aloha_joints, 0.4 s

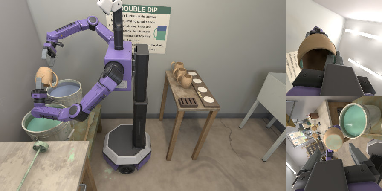R joints 129 28 45 84 21 -60 24, 565 -21 1107, 0 82 -57, -1 -57 -82, 94. L joints 46 32 120 63 56 -104 5, 567 137 1051, 0 -60 80, 0 80 60, 10. Torso joints 734. Base. Camera -43 1076 1629, -7 -80 -60, -100 5 5
[0.795, 0.559, 2.100, 1.105, 0.971, -1.821, 0.080, 0.11, 2.255, 0.495, 0.788, 1.463, 0.373, -1.054, 0.426, 1.00, 0.734, 0.000, 0.000, 0.000]

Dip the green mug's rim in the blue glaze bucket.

[0.792, 0.559, 2.101, 1.113, 0.973, -1.817, 0.074, 0.00, 2.166, 0.393, 0.820, 1.430, 0.381, -0.957, 0.383, 1.00, 0.734, 0.000, 0.000, 0.000]
